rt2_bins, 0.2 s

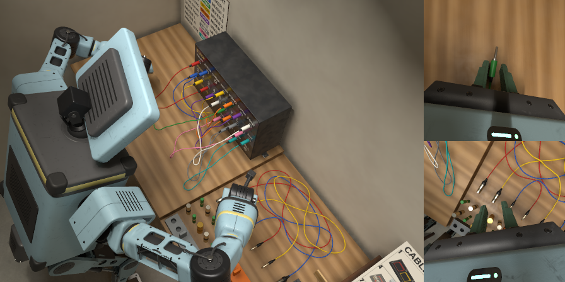R 474 -306 175, 26 27 -93, 70 -71 -1, 30. L 487 511 30, 13 56 -82, 97 -23 -1, 24. Base. Camera 10 -743 1519, 32 43 -84, 84 -53 5

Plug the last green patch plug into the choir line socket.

0 128 128 128 128 128 128 186 128 128 124 128 128 128 199 128 128 128
